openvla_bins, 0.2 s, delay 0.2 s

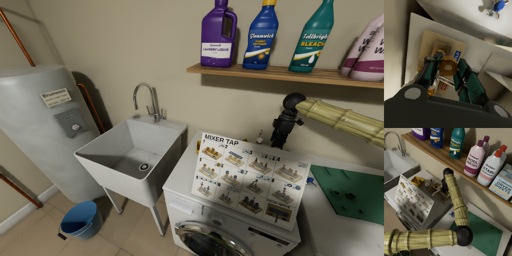R 467 75 738, 0 83 55, -33 52 -79, 39. Base. Camera 1475, 0 -83 -56

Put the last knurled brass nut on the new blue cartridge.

130 124 131 127 71 88 68 128 128 128
